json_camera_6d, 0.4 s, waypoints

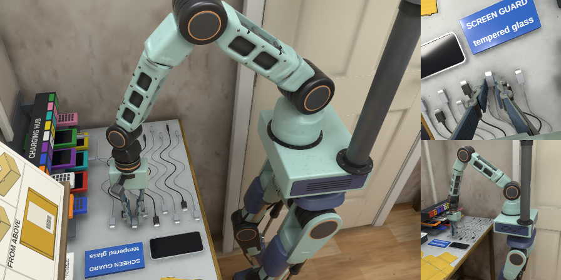R -212 213 1088, -2 83 56, -99 4 -10, 16. Base. Camera 929, 3 -74 -67
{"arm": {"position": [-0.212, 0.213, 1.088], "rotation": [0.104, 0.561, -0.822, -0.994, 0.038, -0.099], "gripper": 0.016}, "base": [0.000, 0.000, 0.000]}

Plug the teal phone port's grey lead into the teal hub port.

{"arm": {"position": [-0.276, 0.114, 1.105], "rotation": [-0.334, 0.517, -0.788, -0.939, -0.253, 0.232], "gripper": 0.000}, "base": [0.000, 0.000, 0.000]}
